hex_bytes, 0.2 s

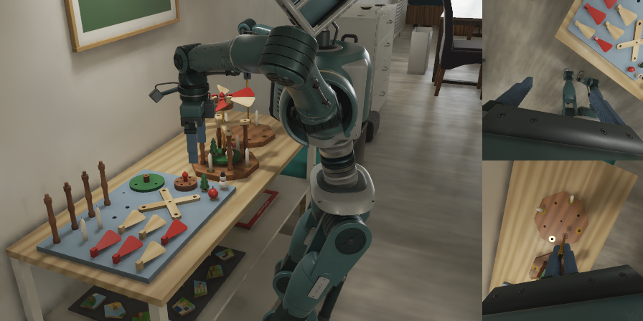R 11 550 2010, -2 98 19, 99 0 14, 7. L -113 455 1048, 0 100 0, 8 0 100, 110. Base. Camera 1613, -1 42 91, 100 3 0

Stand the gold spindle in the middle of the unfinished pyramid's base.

800800800800800800FFF8008008008008008000007FF80C7BB
